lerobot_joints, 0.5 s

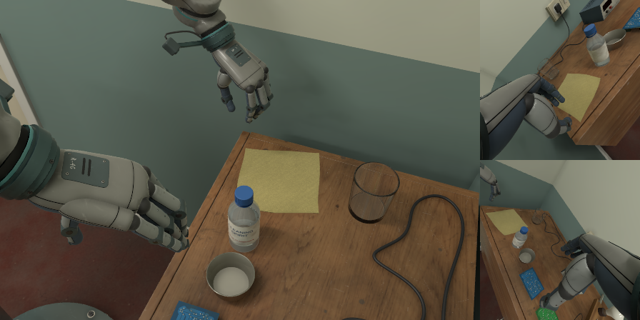R joints 151 30 56 107 99 61 -154, 499 0 291, 0 0 -100, 91 41 0, 93, tips 15 -10 122, 21 103 119, 4 105 123, -13 105 119, -28 101 98. L joints 150 10 -36 105 82 -52 -94, 516 405 116, 3 -1 -100, -93 38 -3, 33, tips 15 -22 121, 21 -68 122, 4 -70 122, -12 -72 120, -28 -76 107. Torso joints 752. Camera 694 -234 709, -18 64 -74, 96 27 -1
{"right_j1.pos": 151.3, "right_j2.pos": 29.6, "right_j3.pos": 55.8, "right_j4.pos": 107.1, "right_j5.pos": 98.8, "right_j6.pos": 61.2, "right_j7.pos": -153.6, "right_grip.pos": 100, "right_thumb_x.pos": 14.8, "right_thumb_y.pos": -9.7, "right_thumb_z.pos": 122.0, "right_index_x.pos": 21.3, "right_index_y.pos": 103.4, "right_index_z.pos": 119.1, "right_middle_x.pos": 3.9, "right_middle_y.pos": 105.1, "right_middle_z.pos": 122.9, "right_ring_x.pos": -12.6, "right_ring_y.pos": 105.4, "right_ring_z.pos": 119.5, "right_little_x.pos": -28.4, "right_little_y.pos": 101.5, "right_little_z.pos": 98.4, "left_j1.pos": 150.3, "left_j2.pos": 10.3, "left_j3.pos": -36.0, "left_j4.pos": 104.5, "left_j5.pos": 82.1, "left_j6.pos": -51.9, "left_j7.pos": -94.1, "left_grip.pos": 35, "left_thumb_x.pos": 15.3, "left_thumb_y.pos": -21.6, "left_thumb_z.pos": 121.5, "left_index_x.pos": 21.2, "left_index_y.pos": -68.4, "left_index_z.pos": 122.4, "left_middle_x.pos": 4.1, "left_middle_y.pos": -70.2, "left_middle_z.pos": 122.4, "left_ring_x.pos": -12.4, "left_ring_y.pos": -71.8, "left_ring_z.pos": 119.9, "left_little_x.pos": -27.8, "left_little_y.pos": -76.2, "left_little_z.pos": 107.4, "t1.pos": 751.7}

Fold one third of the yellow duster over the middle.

{"right_j1.pos": 151.4, "right_j2.pos": 29.7, "right_j3.pos": 55.8, "right_j4.pos": 107.1, "right_j5.pos": 98.8, "right_j6.pos": 61.2, "right_j7.pos": -153.7, "right_grip.pos": 100, "right_thumb_x.pos": 14.8, "right_thumb_y.pos": -9.7, "right_thumb_z.pos": 122.0, "right_index_x.pos": 21.3, "right_index_y.pos": 103.4, "right_index_z.pos": 119.1, "right_middle_x.pos": 3.9, "right_middle_y.pos": 105.1, "right_middle_z.pos": 122.9, "right_ring_x.pos": -12.6, "right_ring_y.pos": 105.3, "right_ring_z.pos": 119.5, "right_little_x.pos": -28.4, "right_little_y.pos": 101.5, "right_little_z.pos": 98.4, "left_j1.pos": 139.8, "left_j2.pos": 18.7, "left_j3.pos": -29.5, "left_j4.pos": 91.2, "left_j5.pos": 77.8, "left_j6.pos": -58.8, "left_j7.pos": -99.7, "left_grip.pos": 35, "left_thumb_x.pos": 14.7, "left_thumb_y.pos": -23.6, "left_thumb_z.pos": 121.6, "left_index_x.pos": 21.2, "left_index_y.pos": -71.6, "left_index_z.pos": 123.4, "left_middle_x.pos": 4.2, "left_middle_y.pos": -71.8, "left_middle_z.pos": 123.4, "left_ring_x.pos": -12.5, "left_ring_y.pos": -71.7, "left_ring_z.pos": 119.9, "left_little_x.pos": -28.0, "left_little_y.pos": -74.4, "left_little_z.pos": 107.7, "t1.pos": 751.7}
